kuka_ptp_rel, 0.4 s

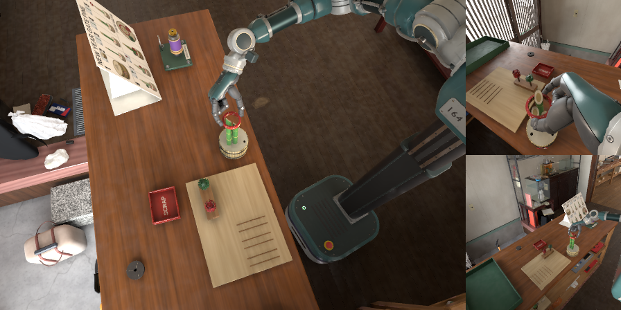R joints -25 62 14 94 107 -47 -10, 430 -381 207, 0 61 -79, 100 -3 -2, 36, tips 15 11 124, 15 80 125, 6 45 64, -10 42 58, -22 41 52. Torso joints 874. Base. Camera 655 35 968, -21 -36 -91, -88 48 1

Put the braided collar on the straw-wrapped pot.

PTP_REL {A1 6.86, A2 -5.65, A3 -8.28, A4 -8.26, A5 -0.22, A6 0.76, A7 -8.51}
GRIP(21.3)
